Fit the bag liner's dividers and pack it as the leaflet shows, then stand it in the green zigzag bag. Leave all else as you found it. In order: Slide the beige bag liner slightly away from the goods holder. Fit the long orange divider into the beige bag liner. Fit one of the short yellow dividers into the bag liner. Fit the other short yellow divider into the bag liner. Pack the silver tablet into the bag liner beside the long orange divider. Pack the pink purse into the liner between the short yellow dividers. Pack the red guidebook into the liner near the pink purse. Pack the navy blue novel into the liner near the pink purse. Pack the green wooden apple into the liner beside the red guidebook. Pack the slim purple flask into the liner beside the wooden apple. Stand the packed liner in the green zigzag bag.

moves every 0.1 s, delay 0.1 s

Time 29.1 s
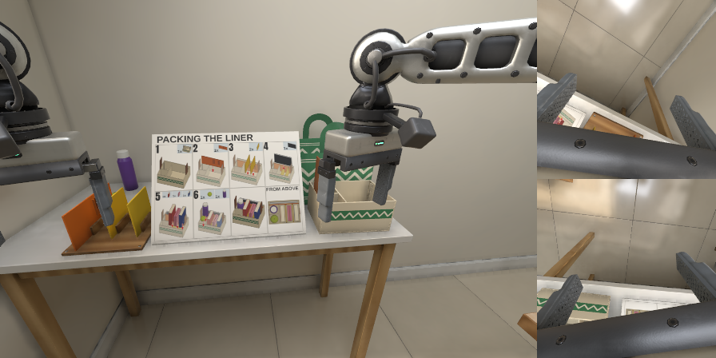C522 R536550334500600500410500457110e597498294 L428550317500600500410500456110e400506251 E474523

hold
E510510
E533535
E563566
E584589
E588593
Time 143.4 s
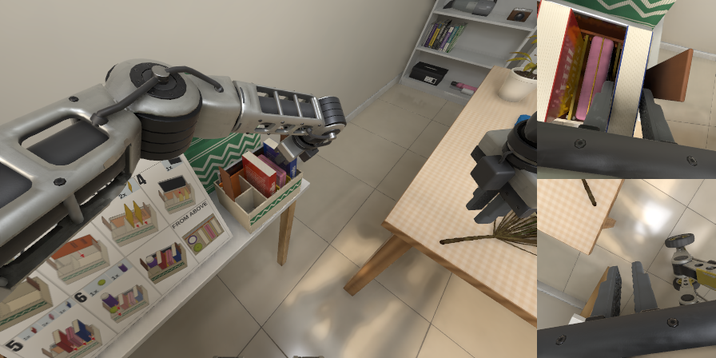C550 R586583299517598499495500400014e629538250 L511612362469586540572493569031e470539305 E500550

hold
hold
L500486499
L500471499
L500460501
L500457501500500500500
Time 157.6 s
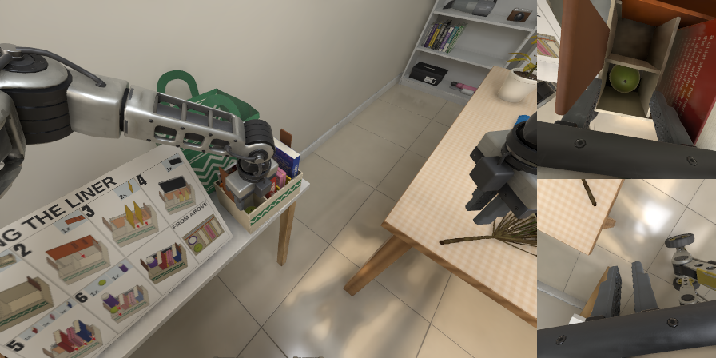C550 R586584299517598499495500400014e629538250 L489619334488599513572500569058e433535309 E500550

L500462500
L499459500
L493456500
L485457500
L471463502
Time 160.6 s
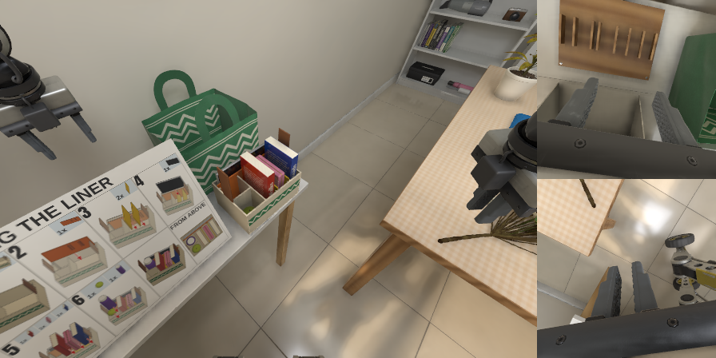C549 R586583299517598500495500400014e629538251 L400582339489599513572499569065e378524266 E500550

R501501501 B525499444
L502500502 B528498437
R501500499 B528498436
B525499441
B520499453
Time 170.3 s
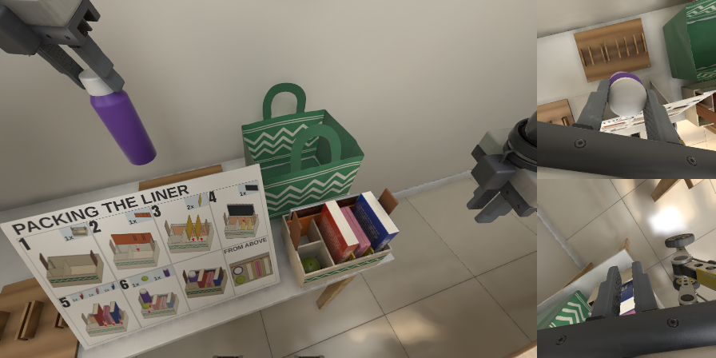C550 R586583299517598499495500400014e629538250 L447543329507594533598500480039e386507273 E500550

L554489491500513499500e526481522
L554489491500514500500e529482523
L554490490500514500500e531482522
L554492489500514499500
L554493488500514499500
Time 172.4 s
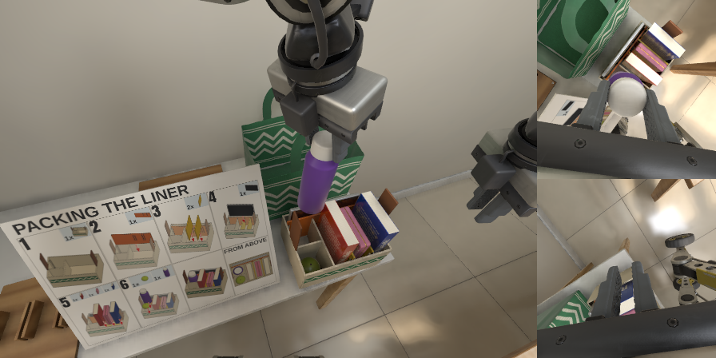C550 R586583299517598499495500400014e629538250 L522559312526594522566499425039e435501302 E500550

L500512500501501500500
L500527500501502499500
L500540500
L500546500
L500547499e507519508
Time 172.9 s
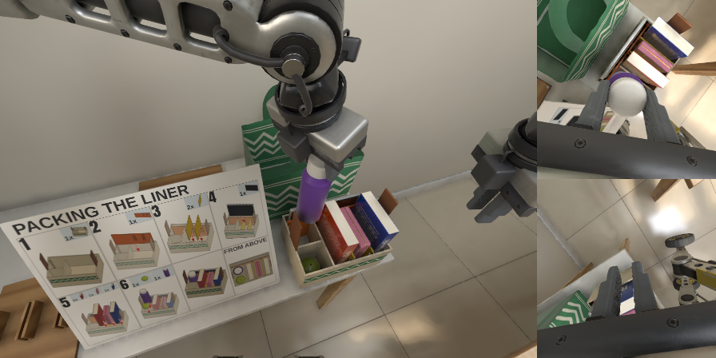C550 R586583299517598499495500400014e629538250 L522575313527594522565499424039e436508305 E500550

L500544499e508518507
L499541500e507519506
L499539500e506522506
L500538500e508520505
L500537500e507522505
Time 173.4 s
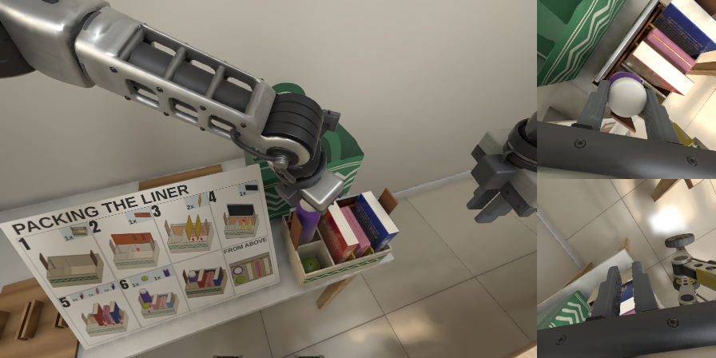C550 R586583299517598499495500400014e629538250 L522597313527594522565499424039e440518308 E500550

L500531500e505521504
L500524500e505515502
L499520500
L500516500
L500510500
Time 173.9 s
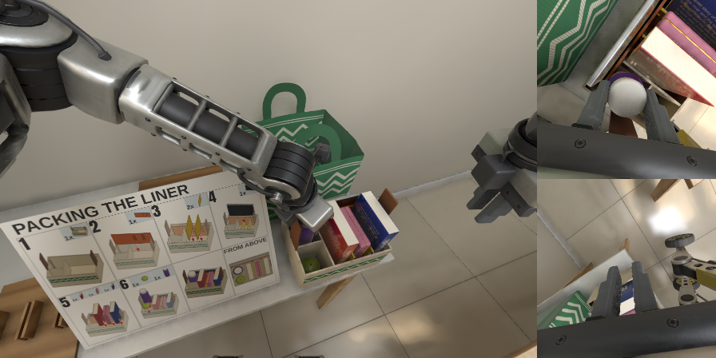C550 R586583299517598499495500400014e629538250 L522611313527594522565499424039e443527310 E500550

L500503500500500500510
L499500499500500500508
hold
hold
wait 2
R498500502500495499525 L500486500
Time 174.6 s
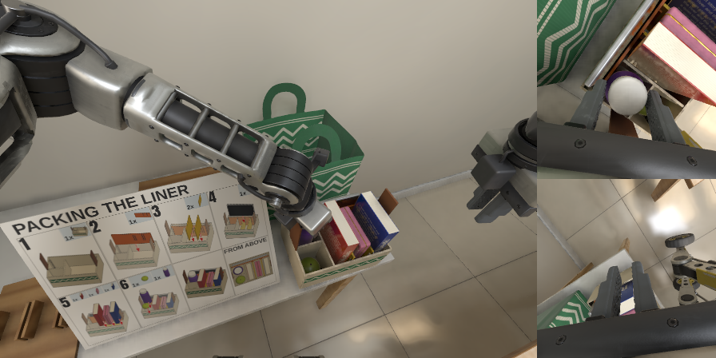C550 R586583299517598499495500400014e629538250 L521612312527594522564499424047e443528310 E500550

R496500504500489499500 L500472500500499500500
R494501506500485498500 L499465500500495500500
R494501507500482498500 L498467499500491500500e499477496
R493501507500481498500 L497476498500486500500
R493501507501481498500 L497485497500483500493
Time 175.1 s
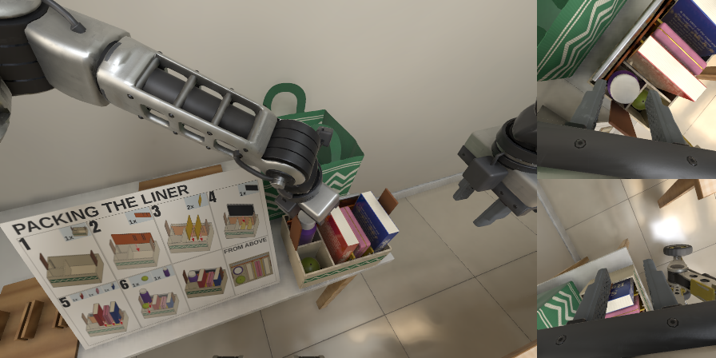C550 R584583302520598504519500402039e628540255 L521597312525593525572500430047e441517308 E500550

R492501508501481498500 L496491497500482500500
R493501508501481498500 L496492498500482500500
R492501508501481498500 L496493497501481500500
R492501507501481498500 L496494497501481500500
R492501507501481499500 L496494497500481500500
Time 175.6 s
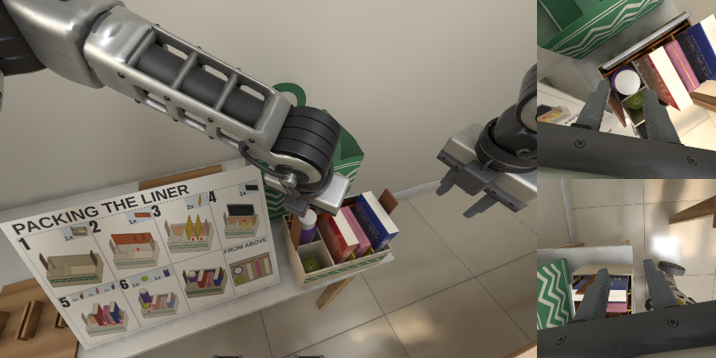C550 R580584306521597512552500415039e626542258 L519592311515593533591500458040e445515308 E500550

R492501508501481499500 L495494497500481500500
R492501508502481499500 L495494497500482500500
R492501508502481499500 L495494496500482500500e509493498
R492501507502481499500 L496494496501481500500
R492501507502481499500 L496494496501481501500
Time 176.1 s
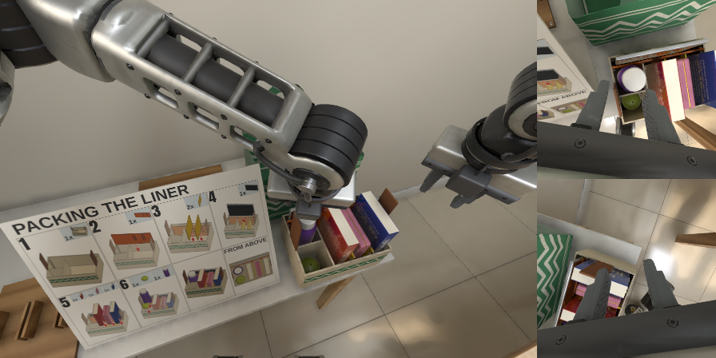C550 R575584311516596523581500441039e626542259 L516589309502593537600500496040e450512307 E500550

R492501507502481499500 L495494497500482501500
R491501508502481499500 L495494497500482500500
R491501508502481499500 L496494497500485500500
R491501508502481499500 L497496497500489500500
R491500507502481500500 L499498498500494500500
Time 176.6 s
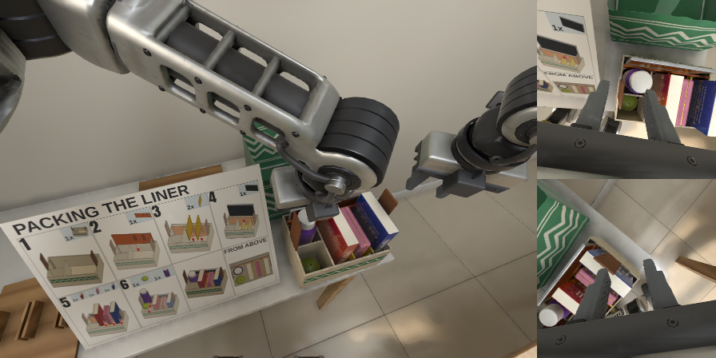C550 R570585315508595531596500474039e626543259 L514586307491593536597500525040e453511306 E500550

R491500507502481500500
R491501507502481500500 L500500500
R491501507502481500500
R491501507502481500500
R491501506503482500500
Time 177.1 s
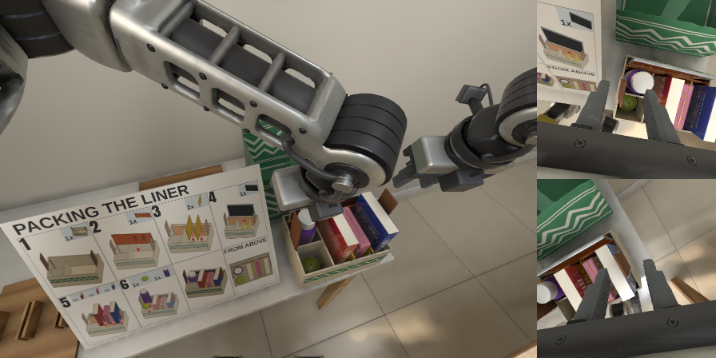C550 R566585318498594535600500506039e626543259 L514586307490593536596500527040e454511306 E500550

R492501505502485501500
R494500504501488501500
hold
R499500501501498500500
hold
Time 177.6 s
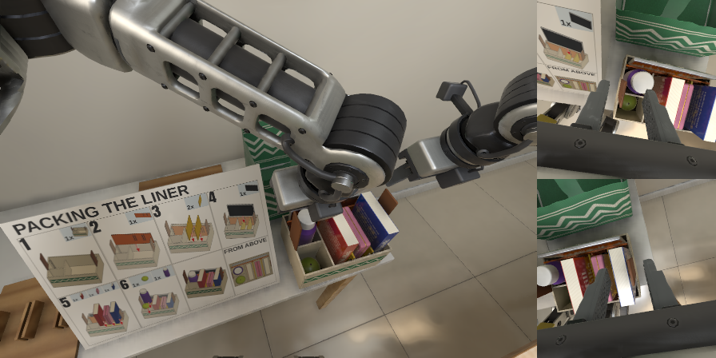C550 R563586320490593536596500527039e626543258 L514586307490593536596500526040e454511306 E500550

hold
R500512499499500500484 L500513500500500500484
R501525498e501503496 L500525499
R501532498500501500500e501503496 L500531499
R500531499 L501531499
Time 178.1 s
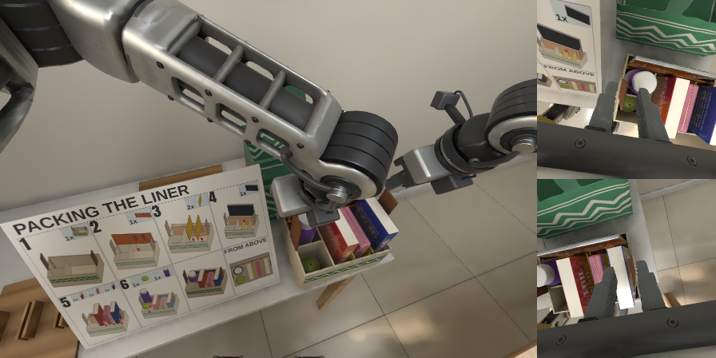C550 R563594320490593536596500526023e626544257 L514594306490593536596500526024e456516307 E500550

R499527499 L500527500
R500521500 L500521500
R500512500 L500512500
hold
L500500500
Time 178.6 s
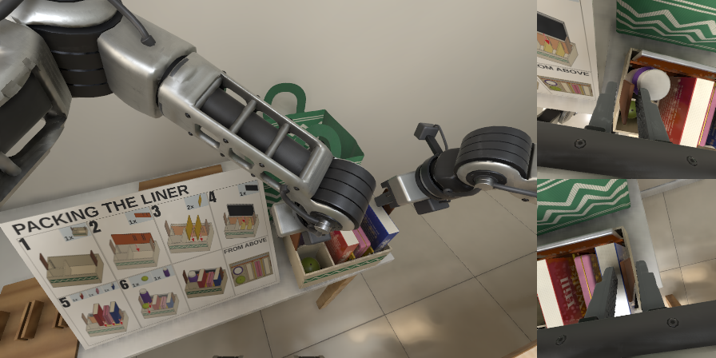C550 R563603320490593536597500526023e626547257 L514603306490593536596500526024e458521308 E500550

R500500500500500500476 L500500500500500500476
hold
hold
hold
hold
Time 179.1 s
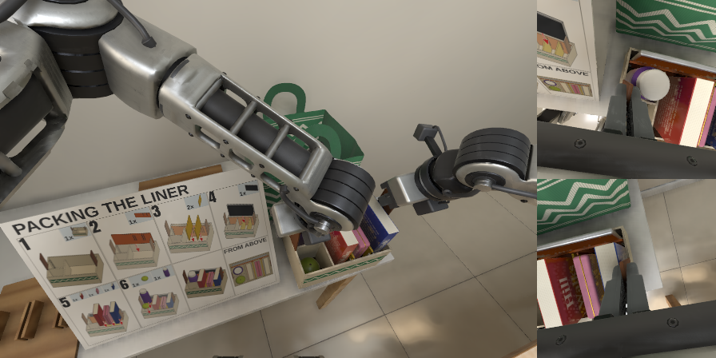C550 R563603320490593536597500526003e626547257 L514603307490593536596500526004e458521308 E500550

hold
R500489500 L500489500
R500477500 L500477500
R500461501 L500462501e493475496
R500451500 L500451499
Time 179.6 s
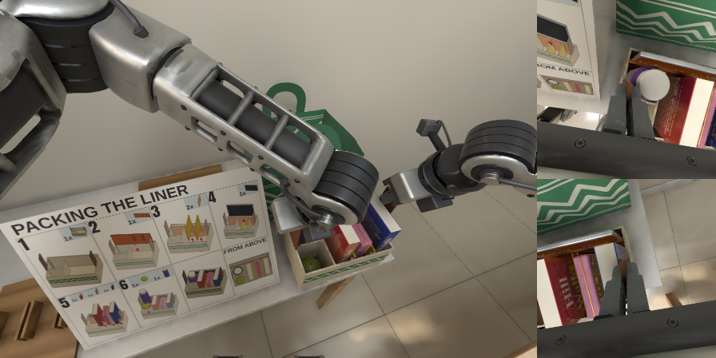C550 R563595319490593535597500526003e626544257 L514595306490593535596500526004e455516307 E500550

R500445500 L500446499
R500444500 L500445500
R500444501 L499445500
R500444501 L499444500
R500444501 L500444500
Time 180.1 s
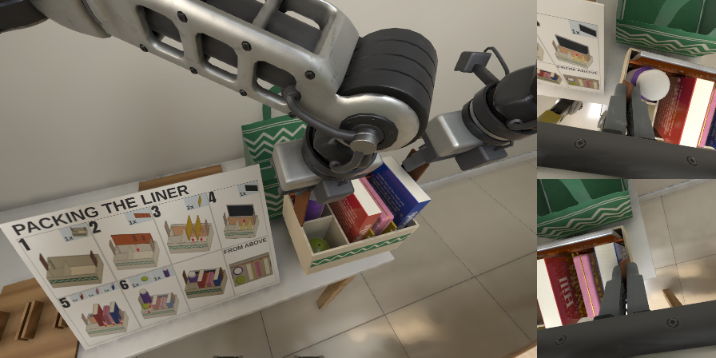C550 R563570319490593534596500526004e625539262 L514569306490593535596501526004e450502303 E500550

R500444501 L500444500
R500444502 L499445501
R499444504e490476519 L498445503e496488493
R496447513502500500500e488468518 L496448511e493480487
R493452523e485464518 L493453521e490472481
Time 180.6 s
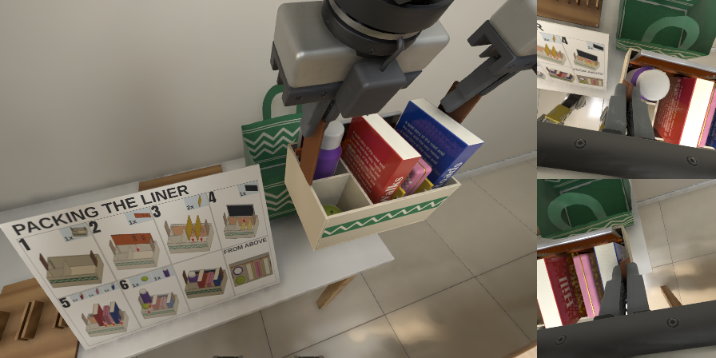C550 R563540321490593534596500526004e619527274 L513540308490593535596501526004e447491297 E500550

R489462535502500500500e482466519 L489462533501499500500e489481486
R486472544502499500500e479467518 L486473542e491495496
R484482550e476474520 L484483548501499500500e492504502
R484488552e472482524 L483489550e494507505
R484491552502500500500e468489527 L483492551501499500500e498508506
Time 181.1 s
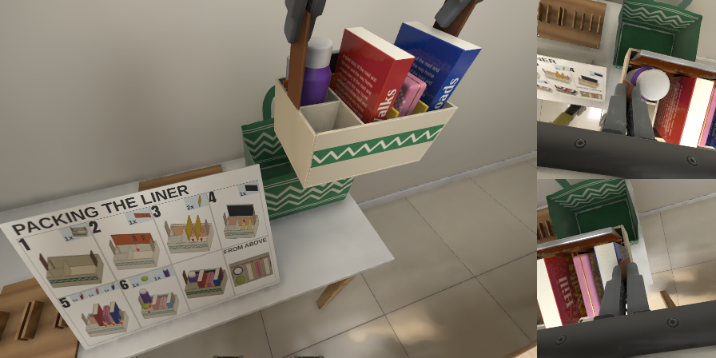C550 R556525342489593534596500529003e606512285 L507525328489593535596501528004e443488295 E500550

R484491553502500500500e464490527 L484492551e502508506
R484491552e460490525 L483492550501499500500e506508506
R484491551501500500500e455489523 L483492549500499500500e512509505
R485493548501500500500e452489520 L485494546500499500500e515510504
R487496542502500500500e454491515 L487497540501499500500e517508503
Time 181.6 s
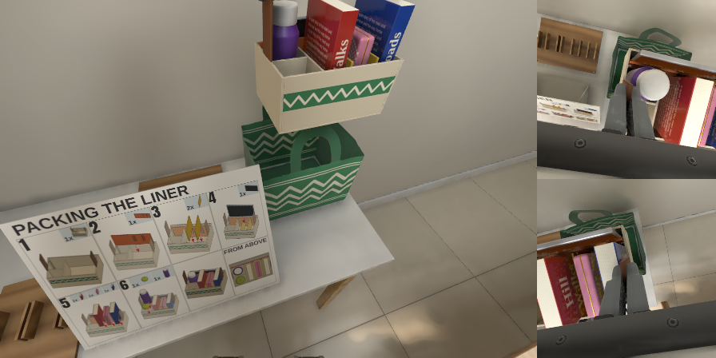C550 R547522370489594533595501530003e583506299 L498522355489593535595501530004e448493298 E500550

R492504527 L491505526
R497510513 L496511513
R500508504 L499508504
hold
hold
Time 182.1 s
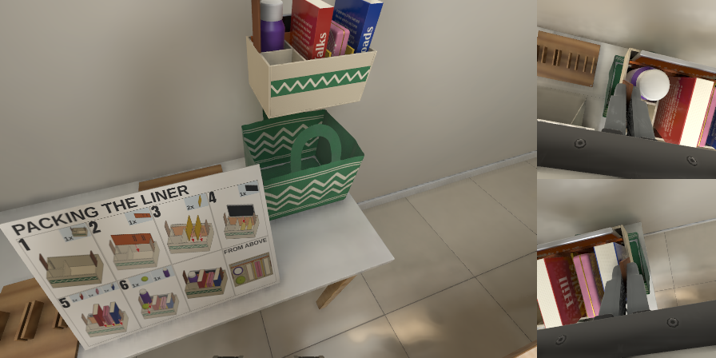C550 R544526380488593534595500531003e575507302 L495525365488593535595501531004e450496299 E500550

L500498499
R501499500 L500500499
R501508500502500500500 L500510499501500500500
R501520499503500500500 L500521498502500500500
R501532498 L500533498
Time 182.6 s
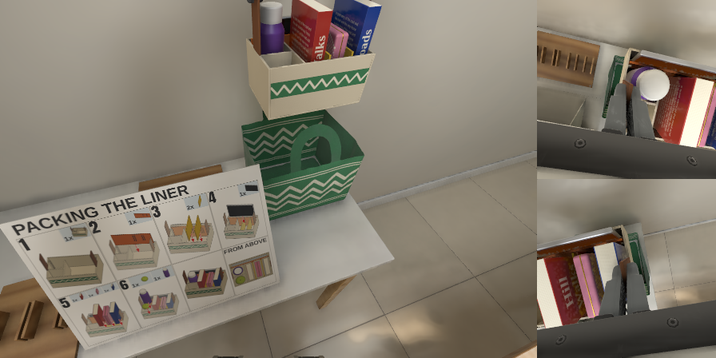C550 R544529380489593535595500531003e579510302 L495529365488592537595500531004e447497300 E500550

R501539499 L500540499
R500543499 L500544499
R500544499 L499544498
R501543497 L500544497
R501542497 L501543497
